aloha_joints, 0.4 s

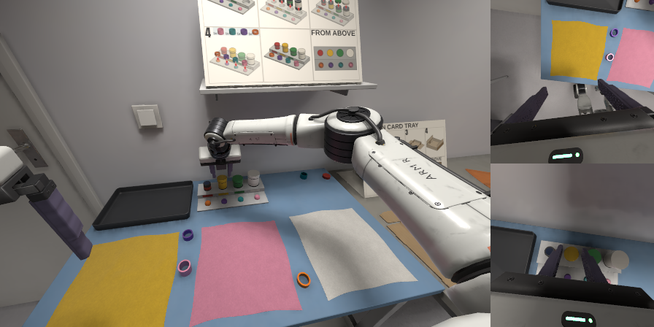R joints 99 22 -109 66 -103 64 65, 703 -191 91, 49 -13 -86, -26 -97 0, 48. L joints 123 45 -98 107 -63 98 -117, 398 189 240, 0 0 -100, 0 -100 0, 128. Torso joints 300. Base. Head -25 32. Camera 151 -38 491, 77 -36 -53, -42 -91 0
[2.149, 0.779, -1.711, 1.876, -1.100, 1.704, -2.040, 1.00, 1.732, 0.376, -1.906, 1.144, -1.801, 1.124, 1.139, 0.37, 0.300, 0.000, 0.000, 0.000, -0.434, 0.558]

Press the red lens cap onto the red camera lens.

[2.149, 0.779, -1.711, 1.876, -1.100, 1.704, -2.040, 1.00, 1.739, 0.376, -1.901, 1.143, -1.795, 1.133, 1.131, 0.37, 0.300, 0.000, 0.000, 0.000, -0.432, 0.561]
